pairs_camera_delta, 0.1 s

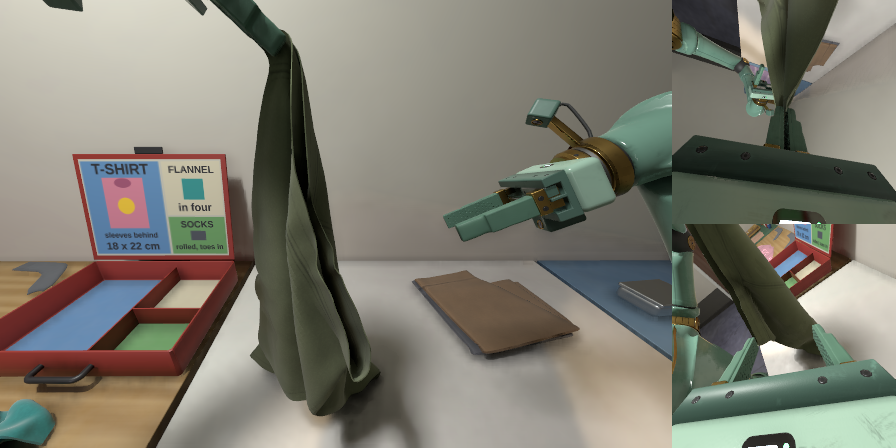R 160 -1 305, -86 41 31, 27 -15 95, 77. L -63 -176 227, 75 54 38, -17 -40 90, 4. Base. Head 0 24. Camera 488, 0 -91 -41

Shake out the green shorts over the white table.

R: position x=+2 y=+23 z=+9 rotation rx=+6.0 ry=-4.2 rz=+0.8 | L: position x=+0 y=+0 z=+0 rotation rx=+0.0 ry=+0.1 rz=-0.1 grip=+1 | base forward=+0 left=+0 turn_left=+0.0
